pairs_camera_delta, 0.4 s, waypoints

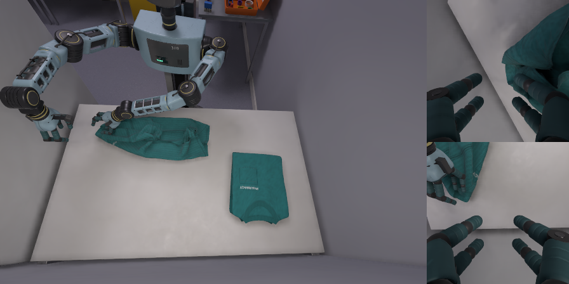R -593 -37 815, -9 43 90, 1 90 -43, 40, tips 19 -28 131, 19 29 131, -19 28 131, -19 -28 131. L -586 -82 1073, -83 31 46, 54 68 50, 41, tips 19 29 131, 19 -29 131, -19 -28 131, -19 29 131. Base. Camera 1056, 9 -43 -90

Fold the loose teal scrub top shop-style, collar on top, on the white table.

R: position x=+0 y=+0 z=+0 grip=+1 thumb thumb_x=+0 thumb_y=+0 thumb_z=+0 index index_x=+0 index_y=+0 index_z=+0 middle middle_x=+0 middle_y=+0 middle_z=+0 ring ring_x=+0 ring_y=+0 ring_z=+0 | L: position x=+45 y=-35 z=-70 rotation rx=-3.5 ry=+11.8 rz=-0.2 grip=+1 index index_x=+0 index_y=+0 index_z=+0 middle middle_x=+0 middle_y=+0 middle_z=+0 ring ring_x=+0 ring_y=+0 ring_z=+0 | base forward=+0 left=+0 turn_left=+0.0
